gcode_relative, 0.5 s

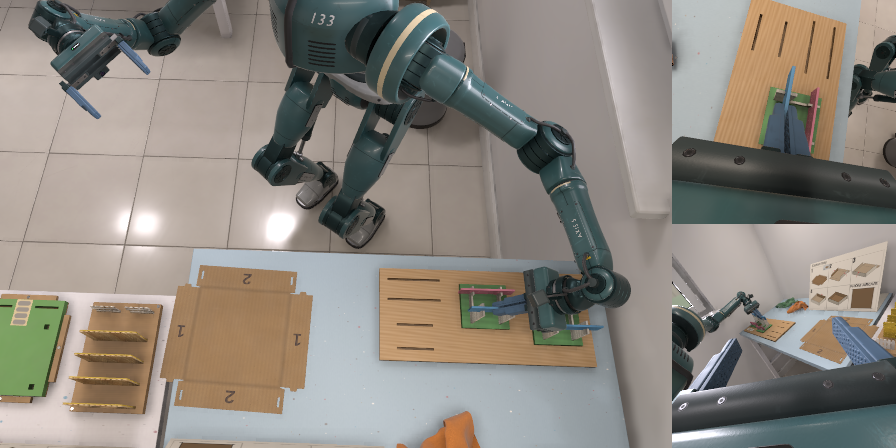R 456 -144 1114, 7 99 -7, 98 -8 -17, 110. L 253 635 879, 38 -48 -79, -78 -63 0, 3. Base. Camera 650 539 1874, -30 -25 -92, -65 76 0

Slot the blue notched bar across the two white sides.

T2 G91 G1 X3.4 Y-3.6 Z-5.5 A0.0 B0.0 C0.0 S0.0
